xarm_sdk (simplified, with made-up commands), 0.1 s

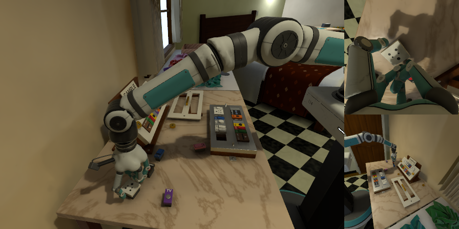R 752 217 812, 0 0 -100, -29 -96 0, 47, tips 0 -58 146, -20 7 90, 11 14 148, -12 14 148, 14 4 117. Base. Camera 541 583 1294, 17 -84 -51, -99 -17 -5
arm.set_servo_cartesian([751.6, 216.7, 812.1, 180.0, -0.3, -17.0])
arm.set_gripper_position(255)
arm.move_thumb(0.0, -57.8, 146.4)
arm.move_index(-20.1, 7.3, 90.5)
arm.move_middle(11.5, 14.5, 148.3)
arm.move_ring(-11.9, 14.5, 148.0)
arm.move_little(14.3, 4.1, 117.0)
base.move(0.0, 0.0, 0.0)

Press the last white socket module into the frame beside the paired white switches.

arm.set_servo_cartesian([751.7, 216.8, 812.2, 180.0, -0.3, -17.0])
arm.set_gripper_position(210)
arm.move_thumb(0.0, -51.8, 146.4)
arm.move_index(-19.6, 6.7, 92.8)
arm.move_middle(8.5, 11.5, 146.3)
arm.move_ring(-9.4, 12.8, 147.2)
arm.move_little(17.0, 5.2, 113.3)
